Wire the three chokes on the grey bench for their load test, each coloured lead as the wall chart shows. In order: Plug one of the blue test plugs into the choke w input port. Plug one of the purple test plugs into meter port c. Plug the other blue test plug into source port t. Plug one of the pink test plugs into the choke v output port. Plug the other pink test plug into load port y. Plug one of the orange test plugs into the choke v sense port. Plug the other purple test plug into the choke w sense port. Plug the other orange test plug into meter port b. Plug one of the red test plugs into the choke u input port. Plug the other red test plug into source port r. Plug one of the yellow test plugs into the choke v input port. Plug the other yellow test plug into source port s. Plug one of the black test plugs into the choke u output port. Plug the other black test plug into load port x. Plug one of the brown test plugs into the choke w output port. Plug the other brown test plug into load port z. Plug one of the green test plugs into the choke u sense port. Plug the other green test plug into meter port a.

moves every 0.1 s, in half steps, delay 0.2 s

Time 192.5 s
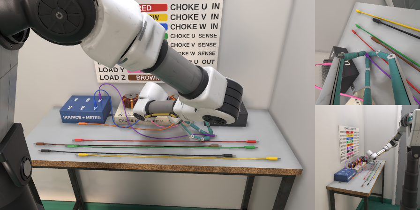C529 R545647449576564498436576502009t500487700i508505701m492505700e532567376

hold
hold
hold
R498484499t500501500i499499500m503498499
R498468499t500505498i493495497m508495496
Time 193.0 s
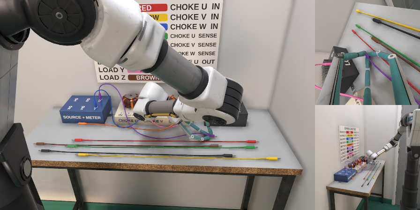C529 R545647449576564498436576502008t500487699i507505699m492505700e532567376

R497454501501504503500t500510497i487492495m514492494
R495446501500510507500t500512495i484491493m515490493
R491444507502520513500t500512496
R491444511500526519500i486492494
R489444514501532522500
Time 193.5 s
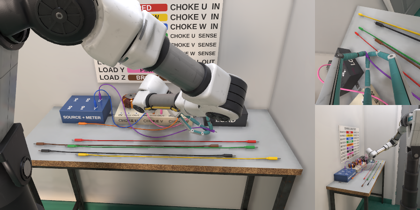C529 R545640449575566496434575504006t500488699i507504699m493505699e534564377

R489446514502534524500
R490448513504536525500
R490448513506536525500e502486520
R489450514508536526500e510472522
R487452513509536524500e516462524
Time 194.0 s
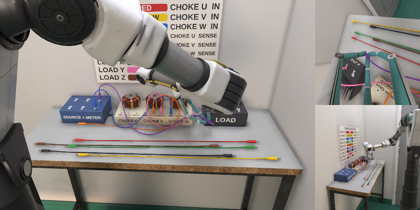C529 R542628451557580479424560525006t500488699i507504699m493505699e534562381

R484456519509538524500e514464523
R480462518512538523500e509472520
R475466522512536523500e507476516
R472470523514536523500e511472513
R471472525514536523500e514468511
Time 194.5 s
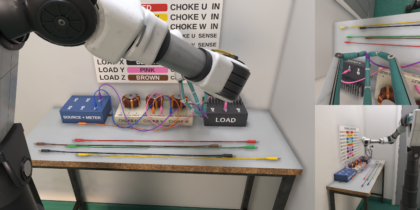C529 R537621455537589473425546548006t500488699i507504699m493505699e536556386

R471474525516536521500e518466506
R471474525518536520500i486492494m513489494e521464501
R471474522519536518500e522464494
R469472521519536518500e525462489
R469472521519536518500e527460486
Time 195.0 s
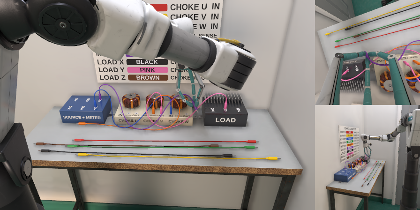C529 R530616461515596477436527572006t500488699i506504699m493504699e539550388

R469474521522536518500
R469476521523536516500
R467478520524536514500
R469480521523536512500
R474488520523536512500
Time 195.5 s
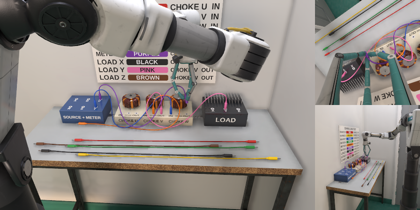C529 R523612467499600491456507590006t500488699i506504699m493504699e544543384

R479500520524536510500e513504463
R487514518525536508500e508514458
R494526518525536508500
R497534517526536506500
R500540516526534504500
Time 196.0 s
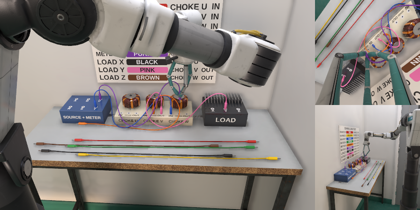C529 R518612474491599513485486598006t500488699i506504699m493504699e547543375

R499542513522528502500
R498544511518522501500
R497544505511514502500
R497538501506508501500
R498524499m516491493
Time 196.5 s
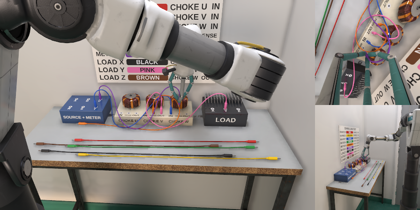C529 R518621478493596528505472596006t500488699i506504699m493504699e547548369

R498510499503502499500
hold
hold
hold
R497508498497500501500t500514495i483490492m519489491
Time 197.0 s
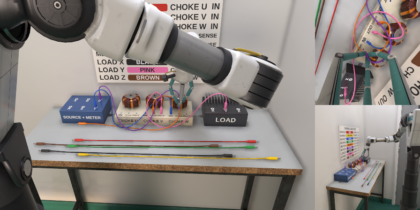C529 R518625479494595531507470595006t500488699i506504699m493504699e546551368

R496520500495500501500t500515495i482489491m520488491
R496520500i481489491
R497514501
R498508499498498499500
R498506499
R498508499
